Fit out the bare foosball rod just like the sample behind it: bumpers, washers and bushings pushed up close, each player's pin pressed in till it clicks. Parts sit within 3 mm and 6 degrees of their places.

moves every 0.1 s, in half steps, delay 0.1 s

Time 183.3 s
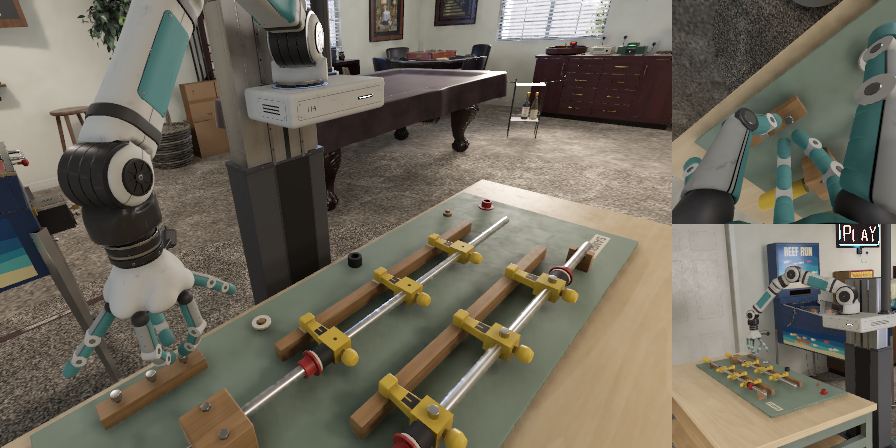C528 R437593344500600500567500426021t500481647i613464629m511515646r489515647l388463629e456467421

hold
R502496504
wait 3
R502500504
R506506506
R506510508
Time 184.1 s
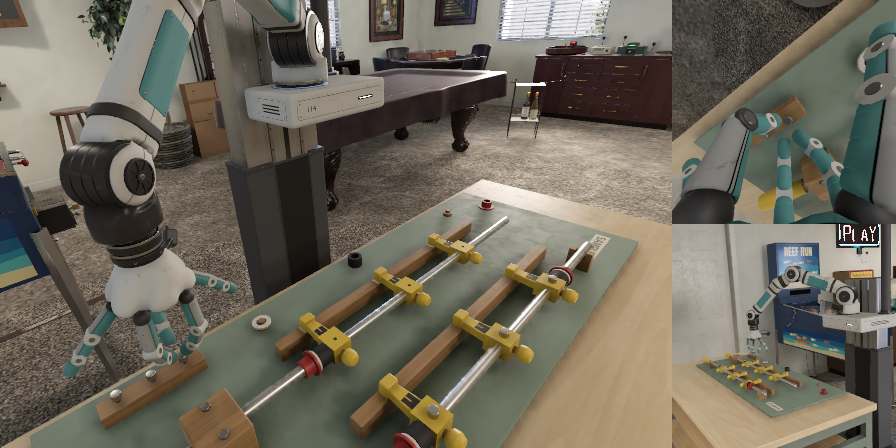C528 R437593344500600500567500426022t500481647i613463629m511515646r489515647l387463629e456466421

R506514506
R502516504
R502516504
R500510504
R500506502
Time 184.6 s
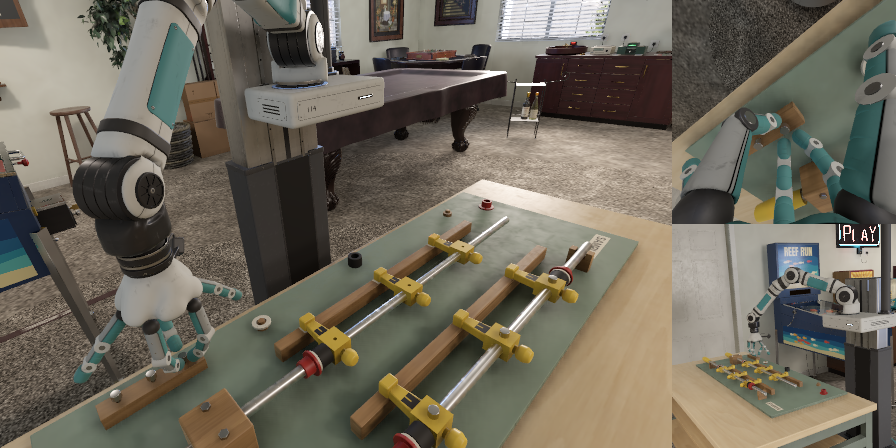C528 R438598345500600500567500426022t500481647i613463629m511515646r489516647l387463629e456468420

hold
R500500502
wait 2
Rt500504500m498498500r502497500
Rt500506500m497496500r503496500
Rr503496500
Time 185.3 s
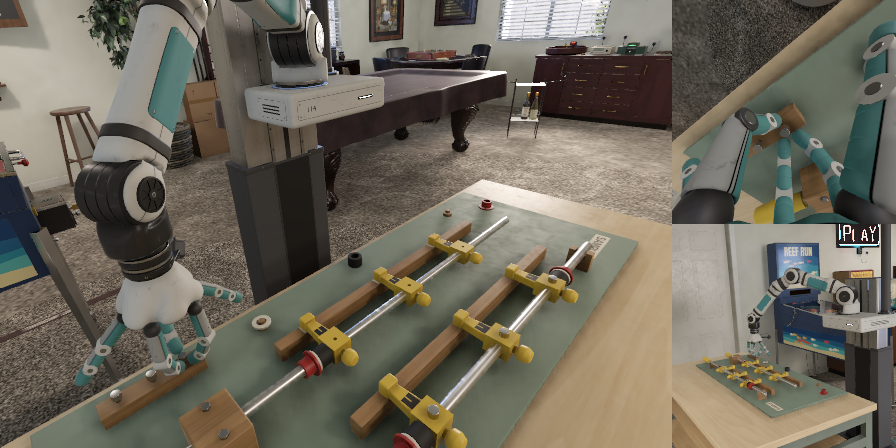C528 R438599345500600500567500426021t500482647i613463629m511515646r489515647l387463629e456469420

Rt500506500m497496500r503495500
Rt500506500m497496500r503495500
Rt500501500m500499500r503495500
Rt500504498i499500501m498497498r502497498l501500501
Rt500508494i496501504m496494495r504495495l504501503
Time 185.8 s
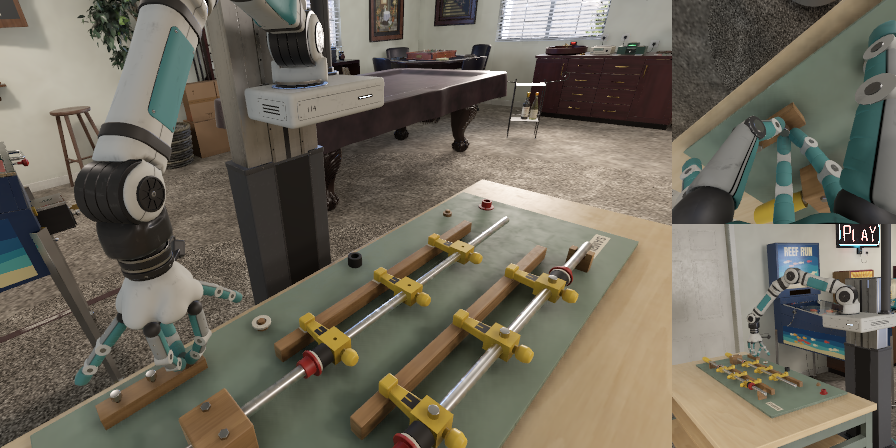C528 R438598345500600500567500426010t500488648i613463629m508511648r492511648l387463629e456469420

Rt500510494i494502505m495494496r504495495l506502505
Rt500509495i494502505l506502505
Ri494502505l506502505
Rt500507496i494502505l506502505
Ri494502505m496494496l506502505
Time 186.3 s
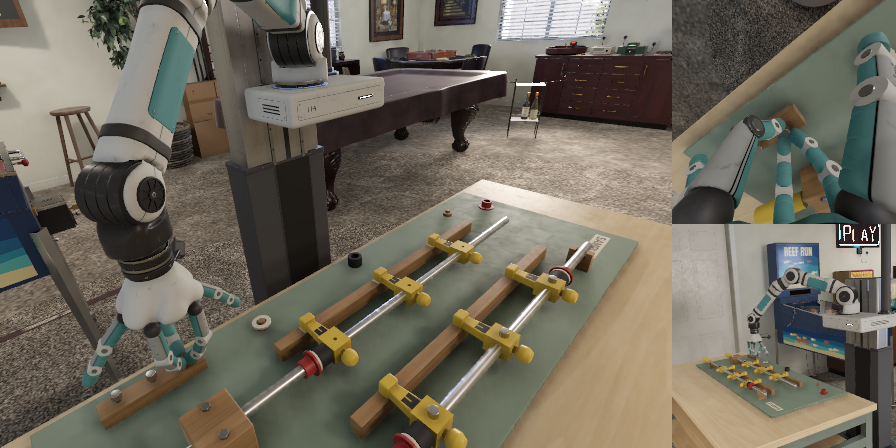C528 R438599345500600500567500426009t500489647i606465635m508511647r493510647l394465635e456469420

Ri494502504l506502504
Ri495502503l506502504
R500496502
R500492502i495502503l505502503
R500486502i495502503
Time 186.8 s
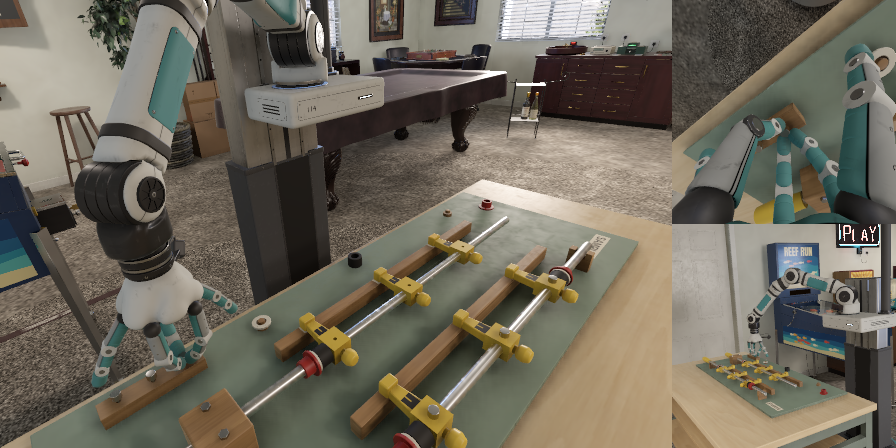C528 R438599345500600500567500426009t500489647i598468641m508511646r493510647l402468641e456469420

R500480504
R502472504i497501502l503501501
R504462502
R512458503i498500501l503501501
R526458503i499500500l503501501
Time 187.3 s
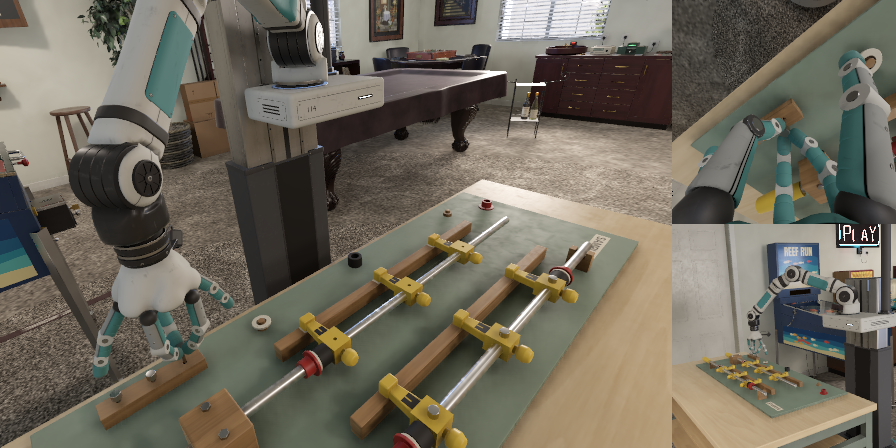C528 R439593345500600500567500426009t500489647i593470644m508511646r493510647l408470644e457465422

R544464504
R562470503
R580478504i498501500r505495497
R592484504
R602488505
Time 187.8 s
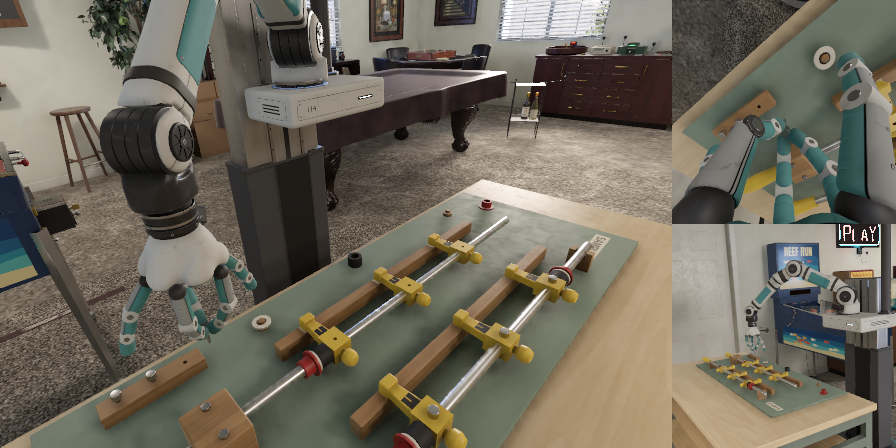C528 R452585345500600500567500426009t500489647i591470644m508511646r493510647l411471645e464458424

R606490507
R604492507
R600492505
R592496504
R578500506
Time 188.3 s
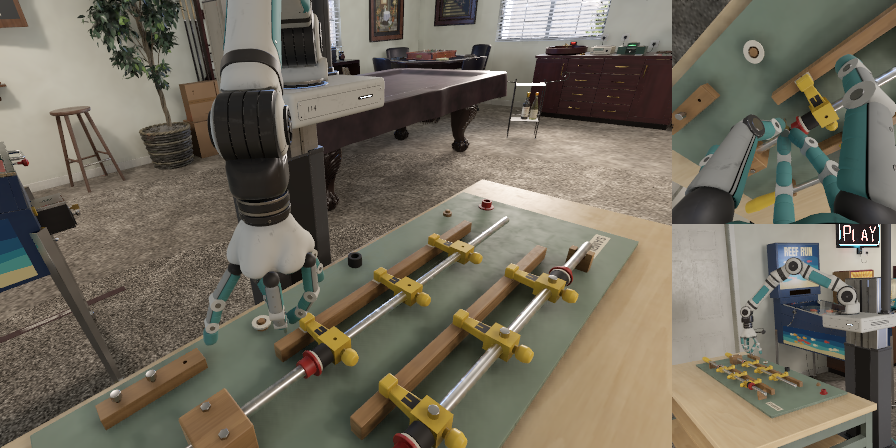C528 R479583346500600500567500426009t500489647i589471645m508511646r493510647l411471645e477455425

R558504505
R540506504
R522508503
R510508502
hold
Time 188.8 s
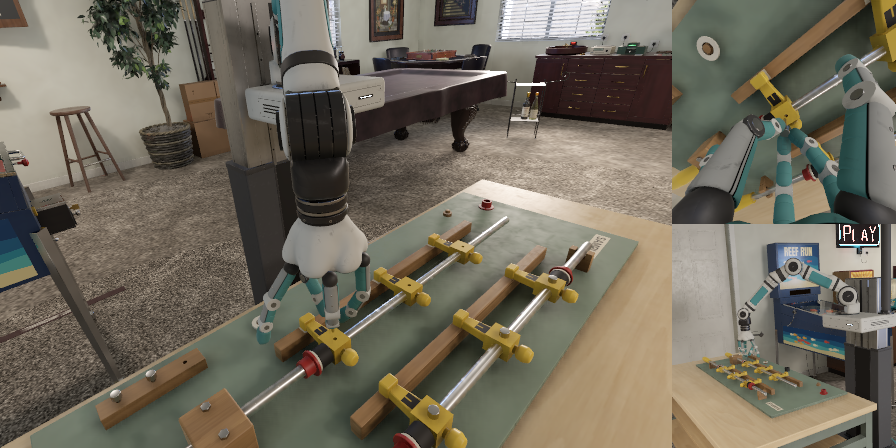C528 R494584347500600500567500426009t500489647i589471644m508511646r493510647l411471645e484456425

hold
hold
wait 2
Ri500500501r506495496
hold
hold
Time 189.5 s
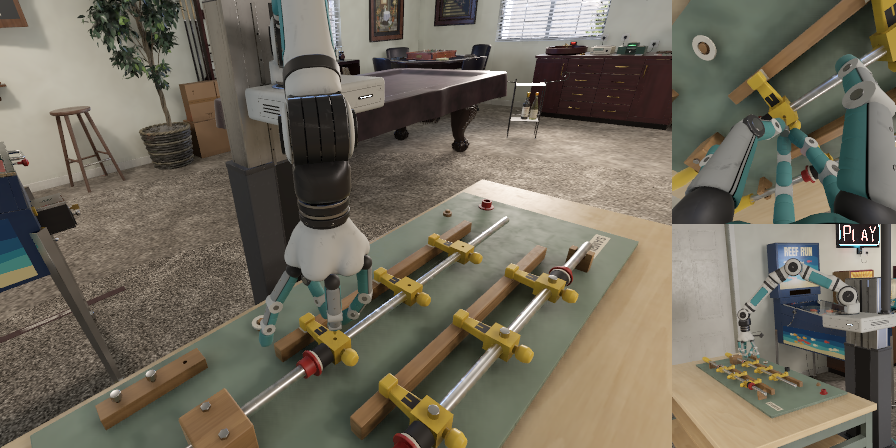C528 R494585347500600500567500426009t500489647i590471645m508511646r493510647l411471645e484457425

hold
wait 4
R500500502
R500502500
R500504500498500502500
R500506500m495495496
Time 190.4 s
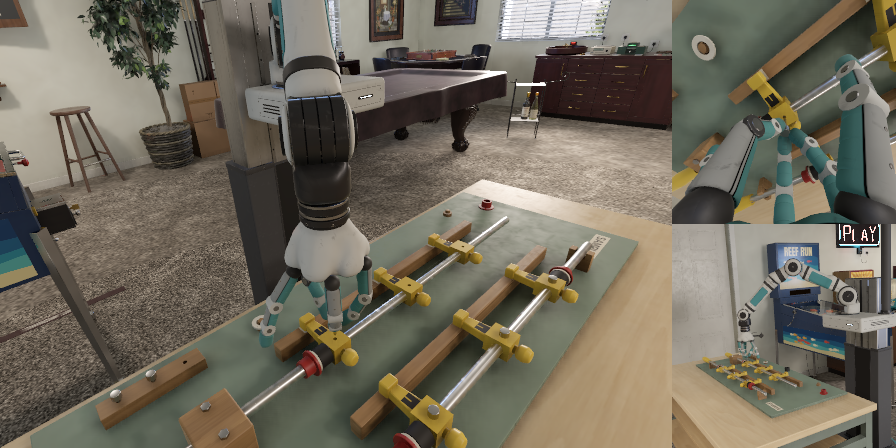C528 R494585347500600500567500426009t500489647i589471645m508511646r493510647l411471645e484457424

R500506500
hold
R500502502
R500502502
R500502502
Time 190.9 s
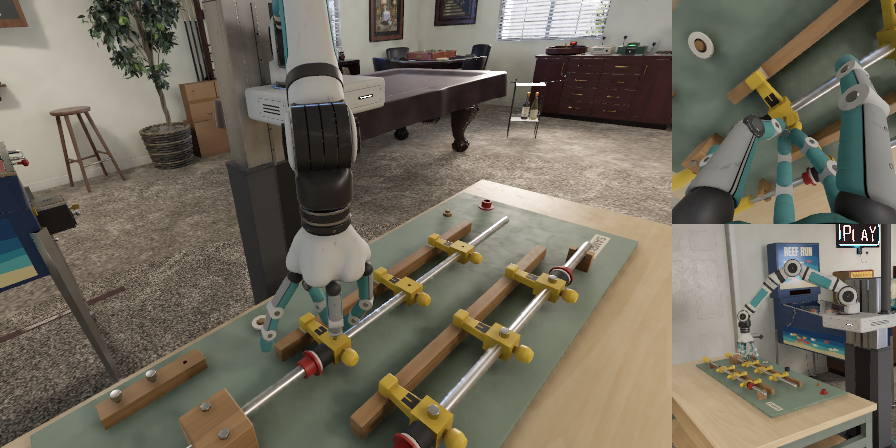C528 R494587346499600499567500426009t500489647i589471645m508511646r493510647l411471645e485458424

R500502502
R500504502
R500506504
R500506502
R500508502
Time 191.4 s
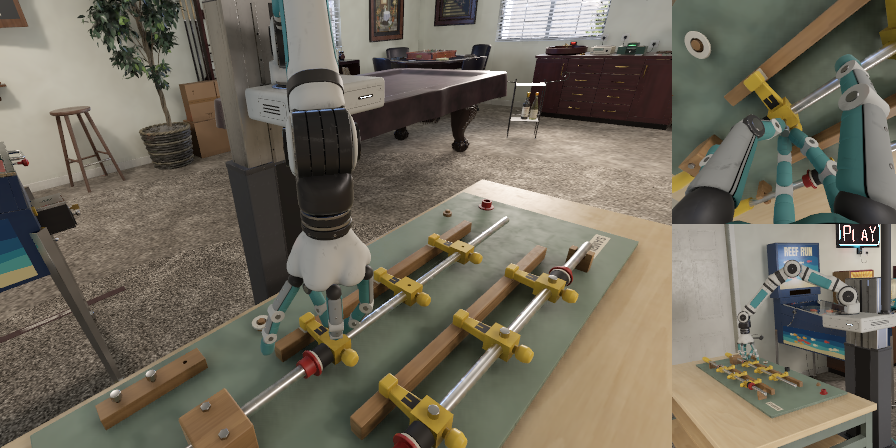C528 R494589346499600499567500426009t500489647i589471645m508511646r493510647l411471645e485459423

R500508502t501507496r505494495
R500510504t501507496m494494496r505493495
Rt501508495m493493495r506492494
Rt501509495m493492495
Rt501510495r507492494
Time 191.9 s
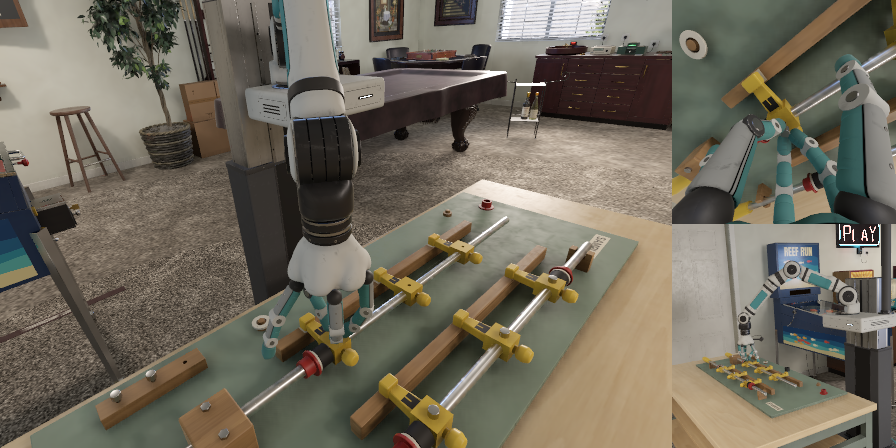C528 R494591346499600499567500426008t500489646i589471645m508511646r493510646l411471645e485460423

Rt501510495
R498500502t501510495
Rt500505497m496496497r504496497
Rt500500499m500499500r500499500
Rt500499500m500501500r500501500
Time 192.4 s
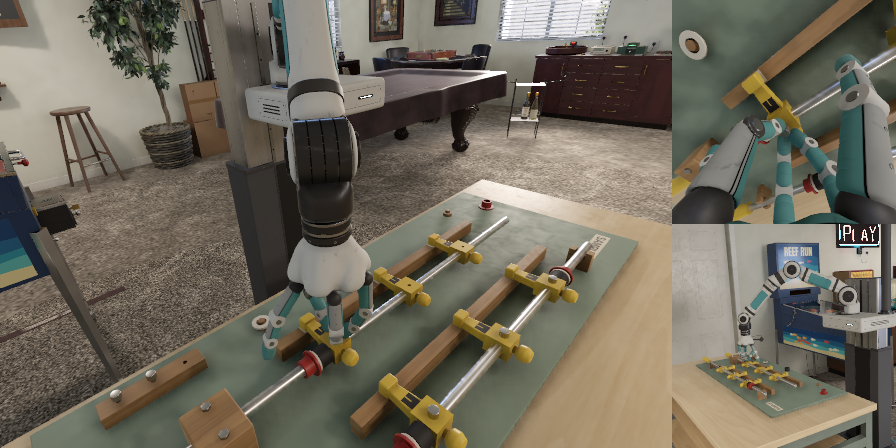C528 R494591346499600499567500426008t500489647i589471645m508511646r493510646l411471645e485460423

Rm500501500r500501500
R500498502t500499500m501501500r500501500
Rm501501500r499501500
Rt500496499i502499499m502503499r498503499l498499499
Rr498502499
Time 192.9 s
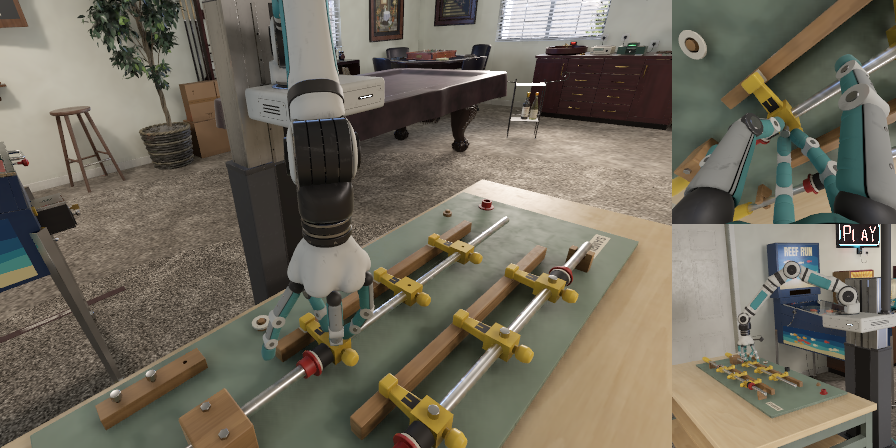C528 R494591346499600499567500426012t500487647i589471645m509513647r492511647l411471645e485461423

R500496502502500498500t500497500i506498497m501501500l493498497
Ri513496492r499501501l486496492
R498492504i516495489l484495490
R498484504i515495489l486495490
R498480504i511496492l490497492
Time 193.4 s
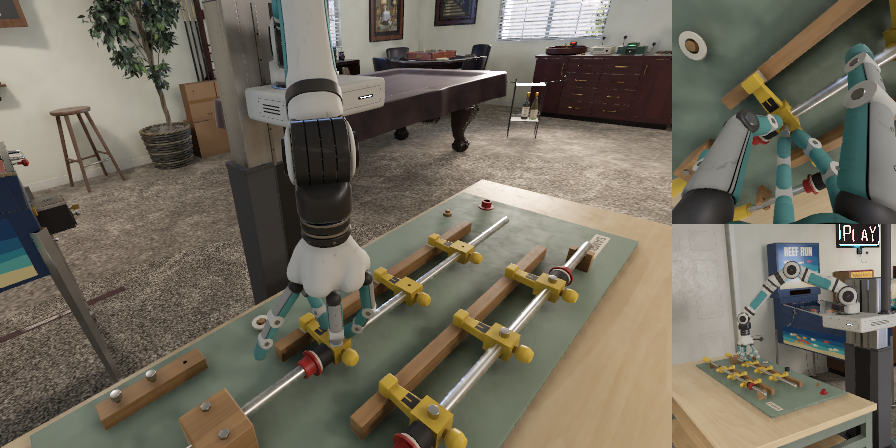C528 R494590346500600501567500426019t500483646i601467639m510514646r490514647l398467638e485460423

R498482506l494498495
R498488504i503499497
R500492502l498499498
Ri503499497
Ri503499497
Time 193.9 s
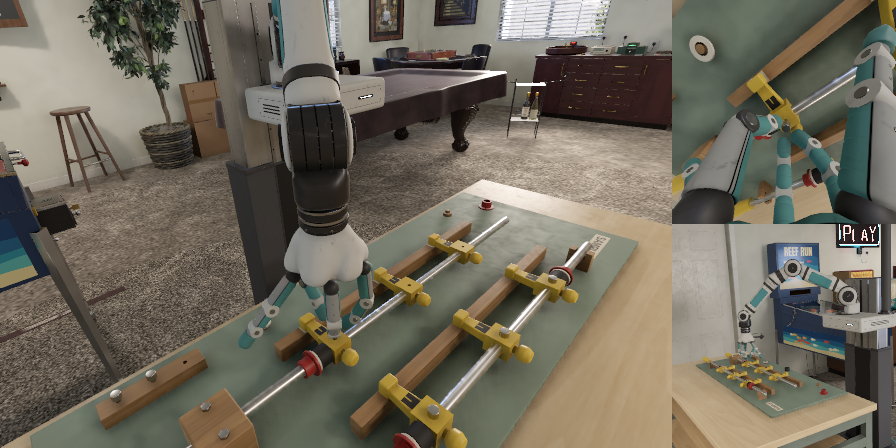C528 R494587347500600500567500426019t500483646i610464632m510514646r490514647l387463629e484458424

Ri504499496
Rt500503500i502499498m498498500r502497500
Rt500505500m497496500r503496500
R500500502r504495500
Rt500505500m497496500r504495499
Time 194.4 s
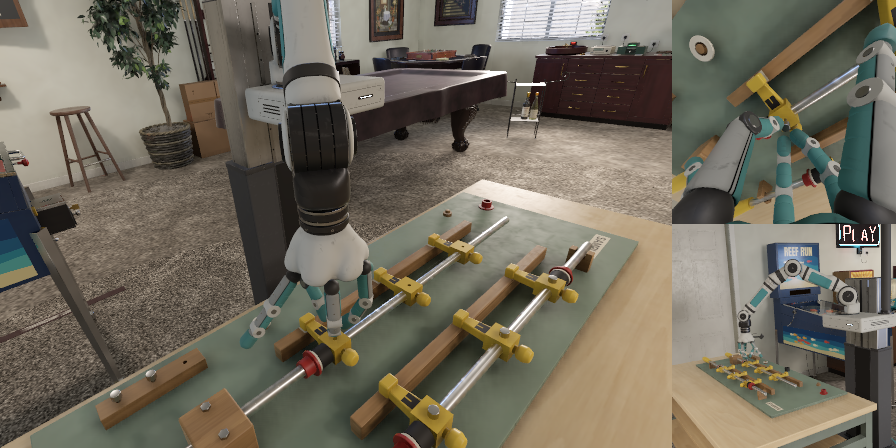C528 R494587347500600500567500426012t500486647i611464631m509512647r491512647l389464631e484458424

Rt500505500m497496500r504495499
Rt500505500m497496500r504495500
Rt500505500m496495500r504495502
Rt500504500m495494502r505495501
Rt500503498i501500499m495495499r505495497
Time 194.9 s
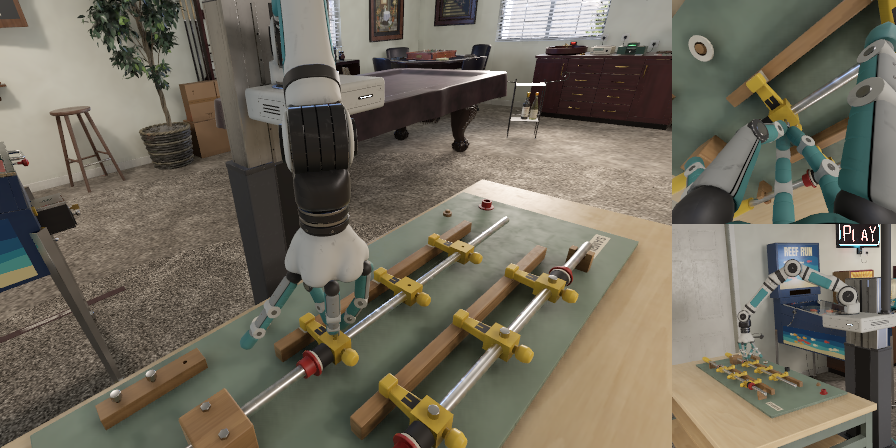C528 R494587347500600500567500426001t500493647i611463630m507507649r494506650l389464631e484458424

Rt500513492i499501501m490489490r512486492l501500500
Rt500519487i495502504m487485484r515482488l505502504
R498500504t500512494i491503507m491491491r511489493l509503507
Rt500504498i491503507m495497496r507495496l510503507
Rt500502498i497501502m496498497r505497497l502501502
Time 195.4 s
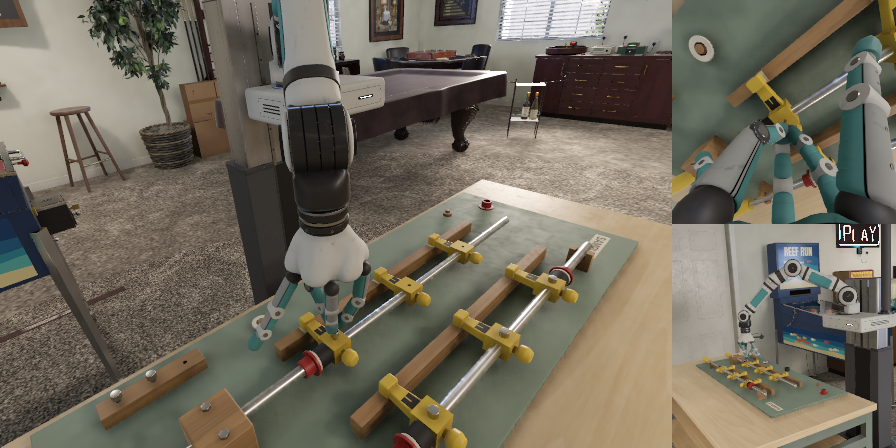C528 R494587347500600500567500426000t500495646i602467639m507505648r495504650l399467639e484458424

R500500502i504499497m495498497l496499497
Rt500503498i507498495l492497494
Rr505498498l493498494
Rt500503498i506498495l493498495
hold
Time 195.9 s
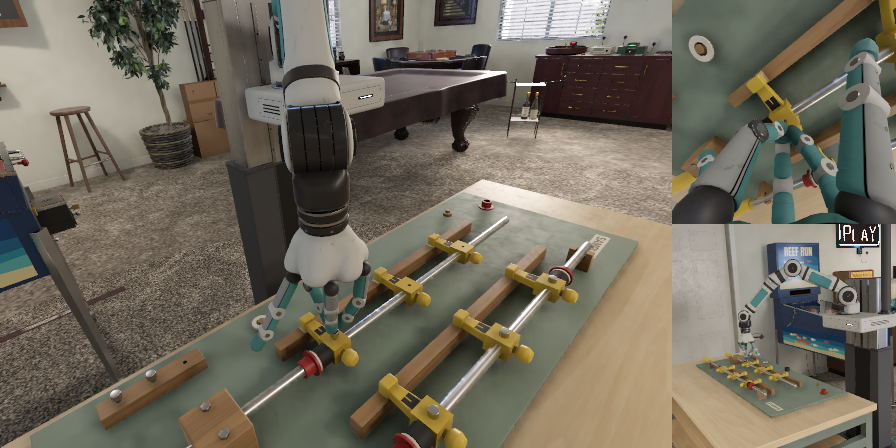C528 R494587347500600500567500426000t500493647i603467638m507505647r495503650l400467640e484458424

R502498504m495498498l495498496
R504498506r505499498
R504500508t500503498
R504504506i505498496
R502508504m496498497
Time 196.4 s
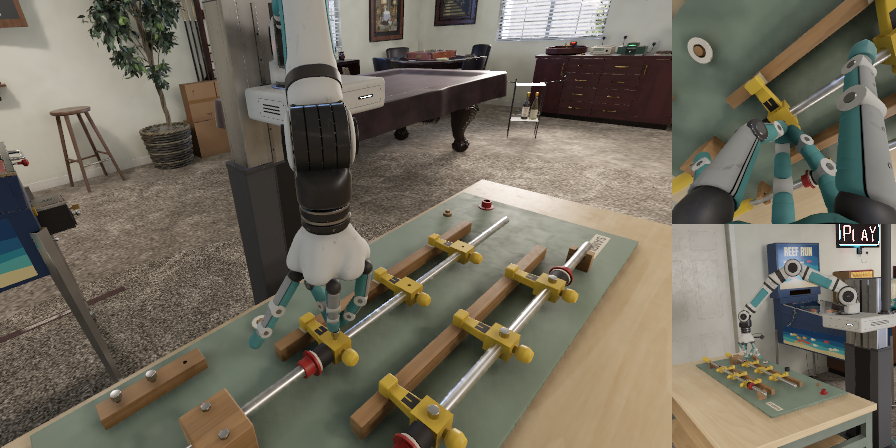C528 R494587348500600500567500426000t500492646i601467639m507505648r495503650l396466637e485458424

R500512504t500503498r504500499
R500516506
R500520506t500503498r504501499
R500524506
R498524506t500503498r504502500
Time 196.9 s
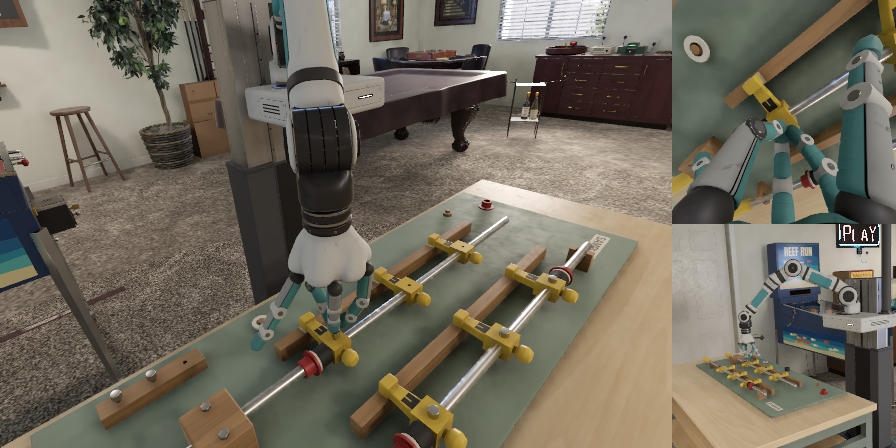C528 R495588347500600499567499426000t500491647i604466637m508504646r496501649l396466637e485458424

R498524504
R500518504t500503498r503503499
R500520506t500502498r503504499
Rm496499499r503504499
hold
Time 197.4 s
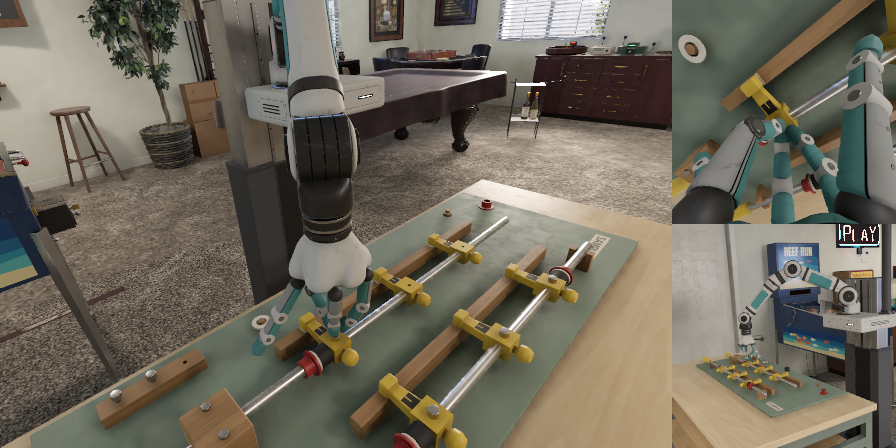C528 R495590347500600499567499426000t500490646i604466637m508504646r496500648l396466637e485460423

Rr502505499
Rt500502498r503505499
Rt500500499i503499497m498500498r502506501l497499497
R498512508t500493500i504499497m501504499r499510503l496499497
R496504508t500486501i507498494m505509500r494517502
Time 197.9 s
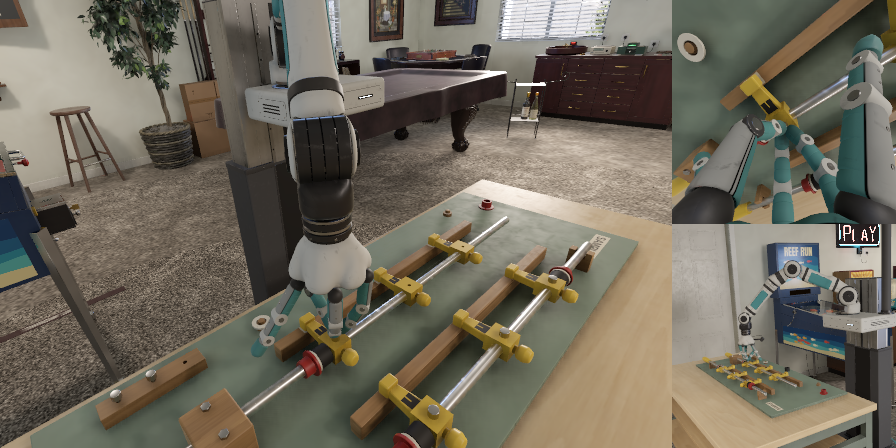C528 R495591347500600499567499426000t500491644i604466637m508505646r495502647l396466637e485460423

R492494506t500485502m506511501r490522503
R480482501t500491501i506498494m504508500r492518500l496499497
R464474496t500498500r494509499l496499496
R446476496t500501500i504499496m500502500r499500498
R430486491t500502501i504499496r501497500l496499496
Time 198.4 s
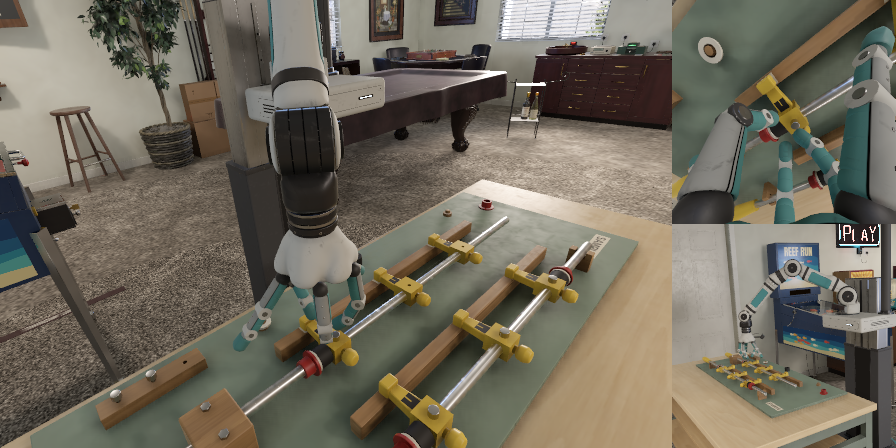C528 R489587347500600500567500426030t500477646i609465633m513515646r487521647l392465634e483458424

R417496486i504499496l496499497
R407504486t500502500m499500500r501497500
R403508486t500502500
R403510486r501498500l497499497
R403512486
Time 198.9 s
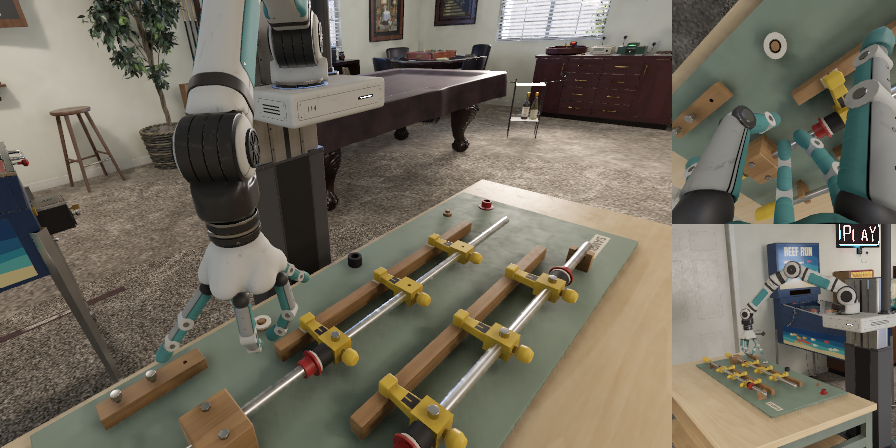C528 R465588343501600501567500426025t500479646i610465632m512516646r488518647l389464631e471460422

R403512486t500501500
R403512486
R407510486t500501500r500499499
R414508488
R428508491r500499500
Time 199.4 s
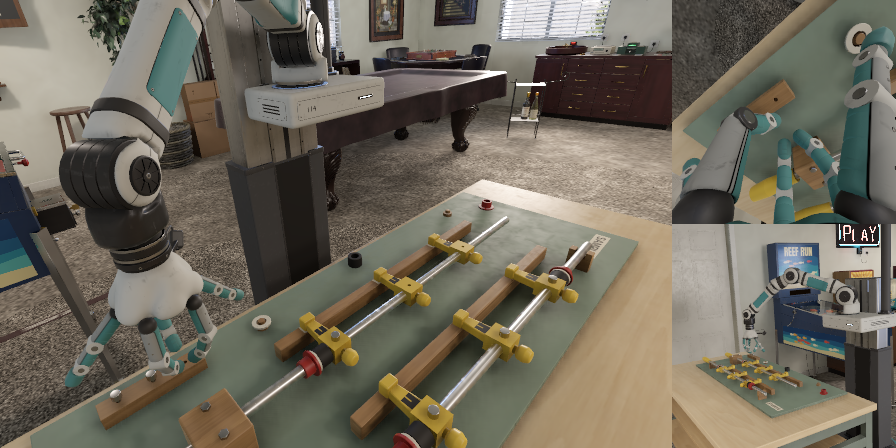C528 R440591338501600501567500426023t500481647i609465632m512516646r489516647l387464629e459469420

R446506494
R464502496
R478500499
hold
hold
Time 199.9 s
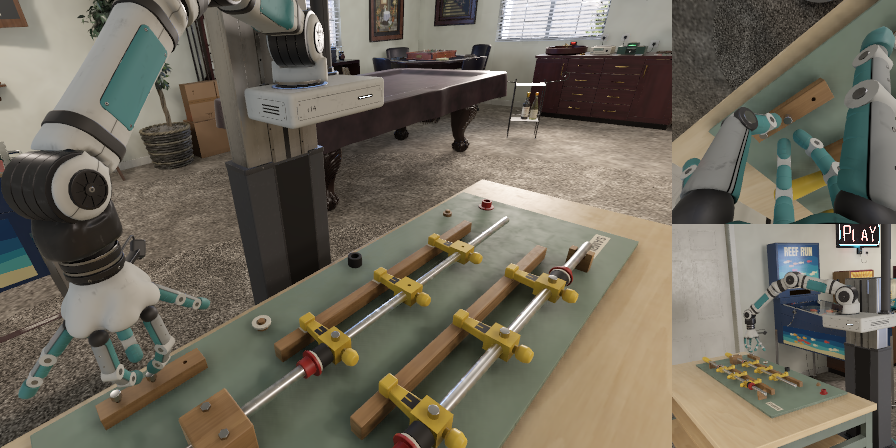C528 R429593336500600501567500426023t500481647i609465632m512516646r489516647l387464629e452475419

hold
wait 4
R502502504
R506506506
R506510506
R506512506
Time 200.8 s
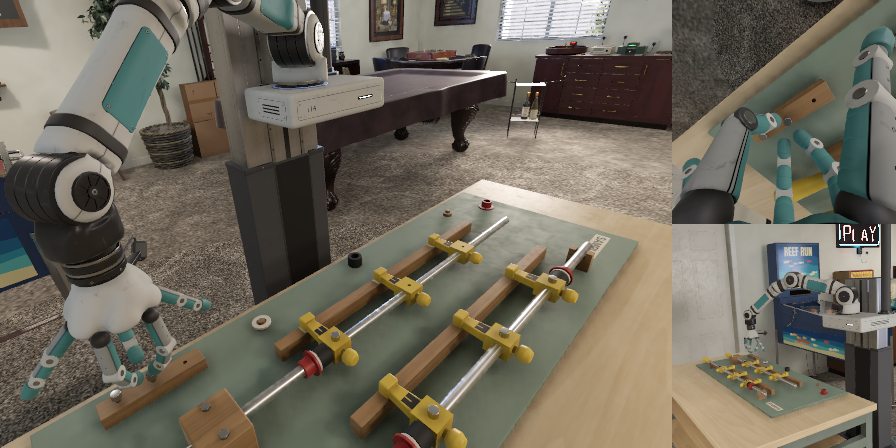C528 R429594337500600500567500426023t500481647i609465632m512516646r489516647l387464629e452475419

R504516504
R502516502
R500512502
R500506504
R500502504
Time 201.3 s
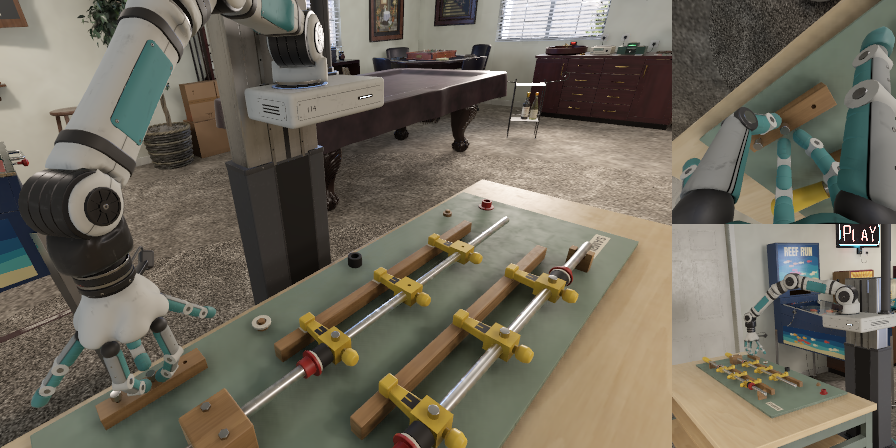C528 R430598337500600501567500426023t500481647i609465632m512516646r489516647l387464629e452478418

hold
R500498502
hold
Rt500502500i503499497m499499500r501498500
Rt500505500m497497500r503495500
Rt500505500m497496500
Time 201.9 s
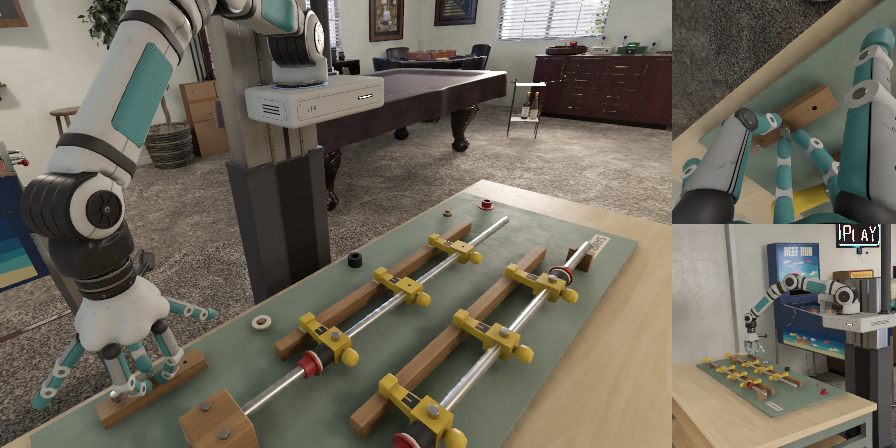C528 R430599337500600500567500426021t500482647i609465632m511515646r489515647l387464629e452478418

Rt500505500m497496500r504495499
Rt500505500m497496500r504495499
Rt500505500m497496500r504496500
Rt500501499m499499499r501499499
Rt500505497i502499498m497496497r503496497l502500501
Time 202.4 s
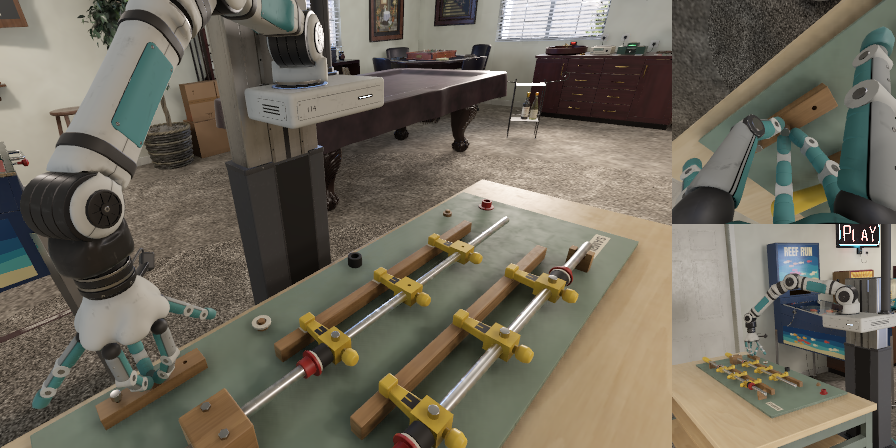C528 R430599337500600500567500426010t500488648i609465632m508512648r493510648l387464629e452478418

Rt500509494i499500500m495493495r505493495l506502505
Rt500512493i496501503m494492494r506492494l506502505
Ri495502504l506502505
Ri496501503l506502505
Ri498501501m494492495l506502505
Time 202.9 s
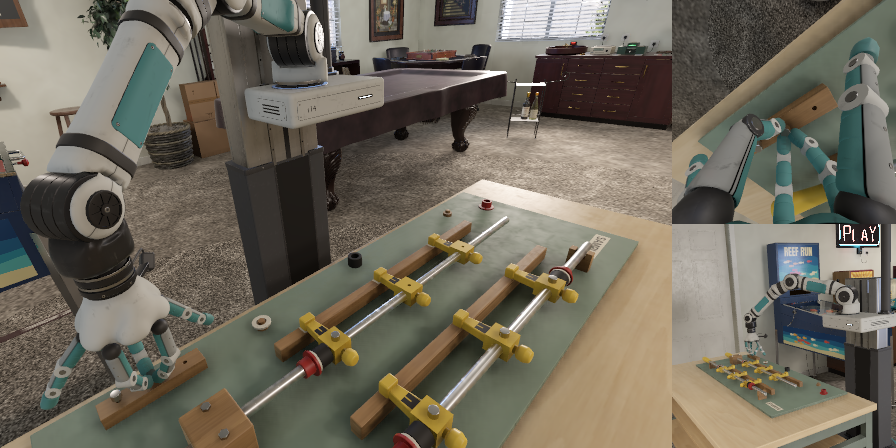C528 R430599337500600500567500426008t500489646i602467639m508511646r493509646l394466635e452478418

Rl506502504
Ri501500499l506502504
Rl507502504
R500494502i503499498l507502504
R500490502r506493495l507502504
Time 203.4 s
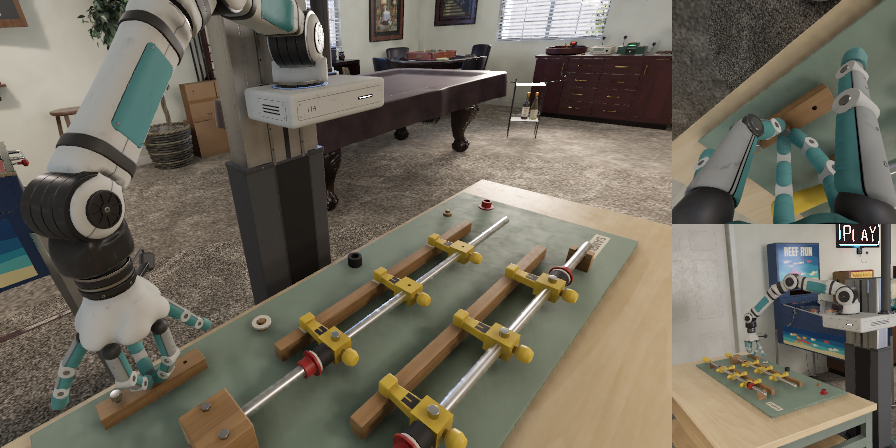C528 R430599337500600500567500426008t500489646i596469643m508511646r493509646l403469641e452478418

R500482502l506502503
R502474504
R510468506
R520464509
R535464516
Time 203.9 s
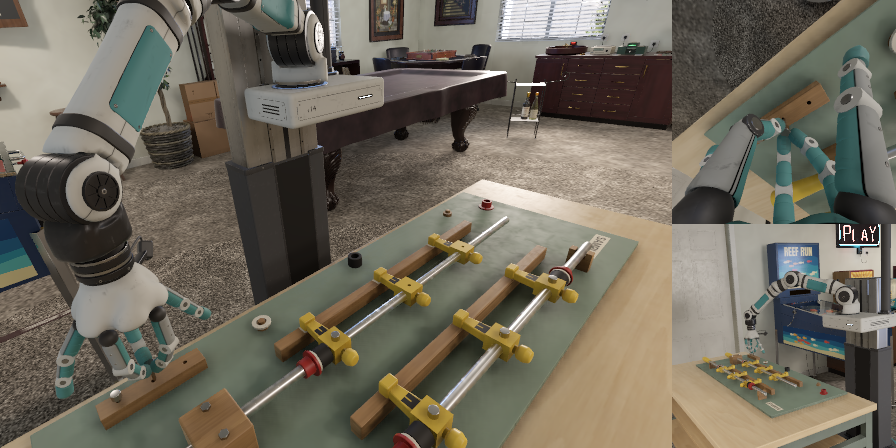C528 R431593338500600500567500426008t500489646i597469642m508511646r493509646l410471645e453474419

R551466522
R571472531
R588476536
R598480541
R602484543
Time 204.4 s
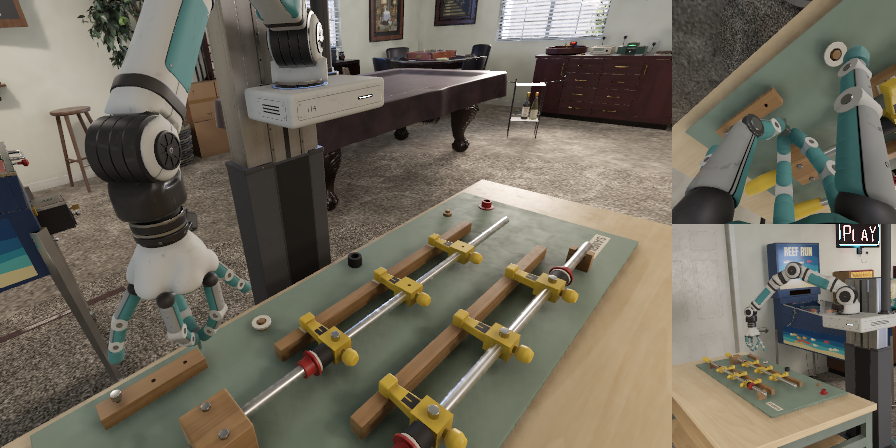C528 R449586345500600500567500426008t500489646i597469642m508511646r493509646l410471645e461461423

R604486545
R604486545
R604486543
R604488543
R604490543
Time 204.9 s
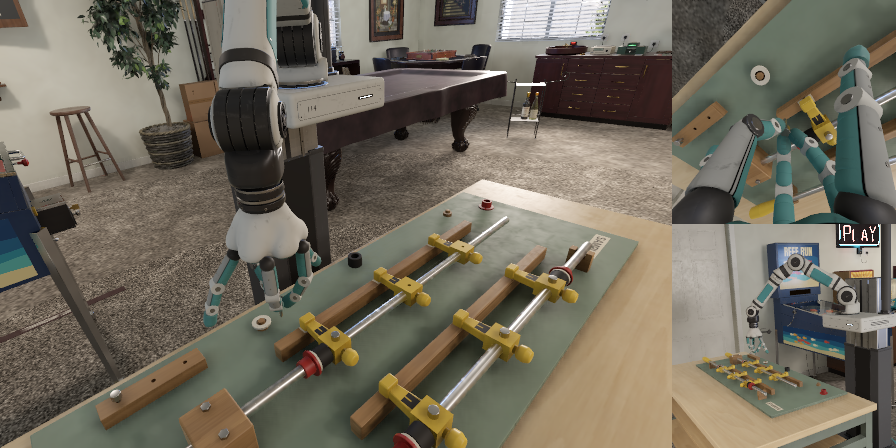C528 R477583356500600500567500426008t500489646i597469642m508511646r493509646l410471645e475450429

R604492543
R604496545
R604496543
R602498543
R598500541
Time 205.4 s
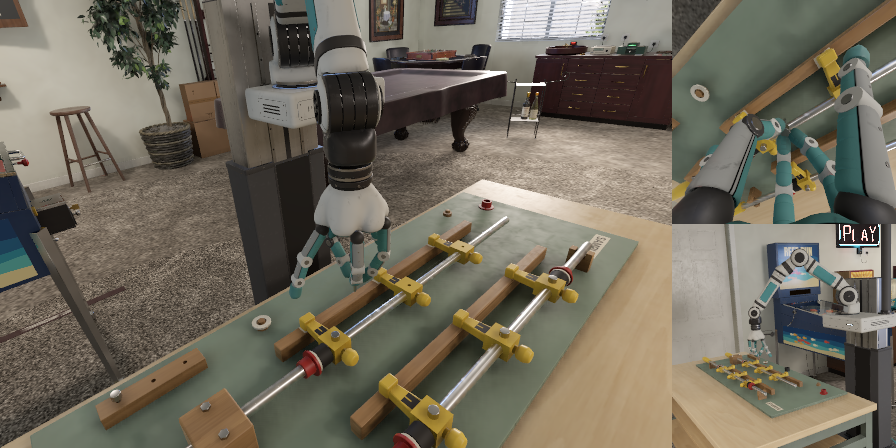C528 R505582367500600500567500426008t500489646i598469642m508511646r493509646l410471645e488445434

R584504536
R569506529
R549510522
R533510516
R516508509
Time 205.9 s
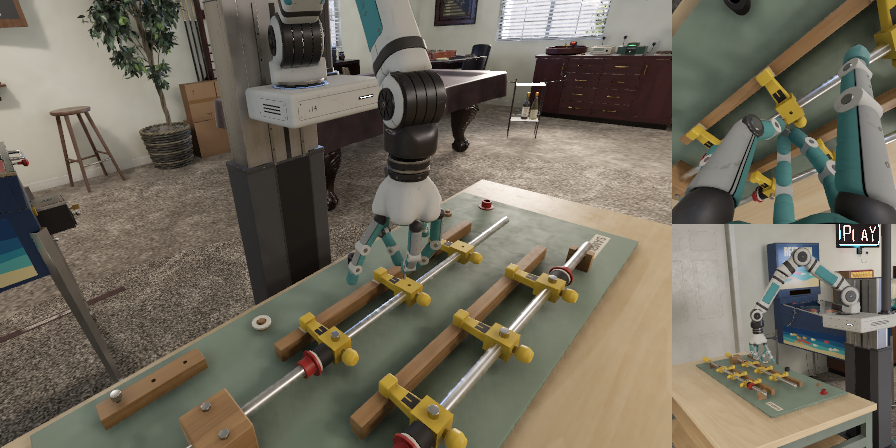C528 R524584375500600500567500426008t500489646i598469642m508511646r493509646l410471645e499444437

R504506502
hold
hold
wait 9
R498500500
hold
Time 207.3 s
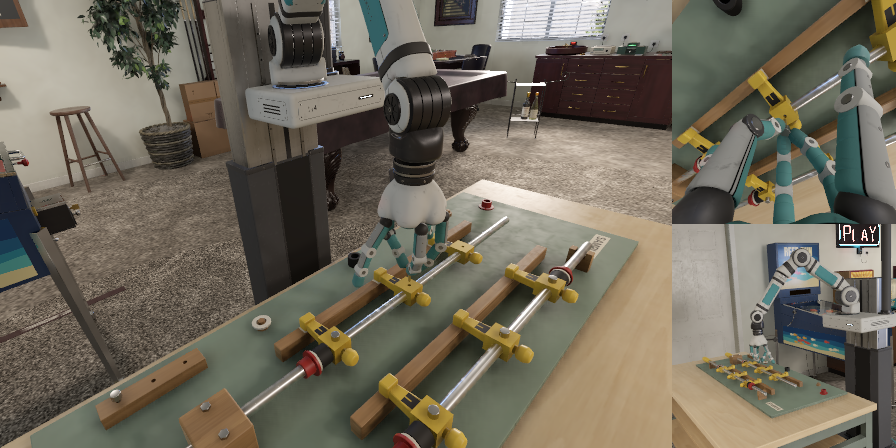C528 R525585375500600500567500426008t500489646i598469642m508511646r493509646l410471645e500445437

R498498502
hold
hold
R498500500
R498502500
R500504500
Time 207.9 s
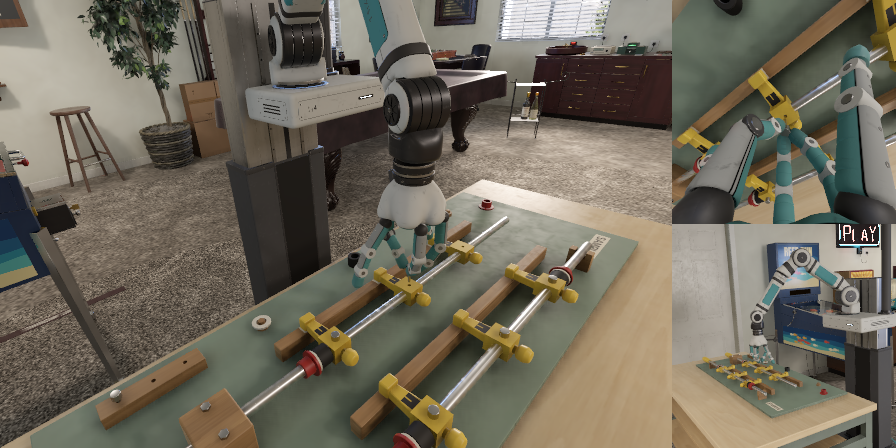C528 R525585375500600500567500426008t500489646i598469642m508511646r493509646l410471645e500445437

R500506502
R500506502
R498504502
R498502500
R498502500
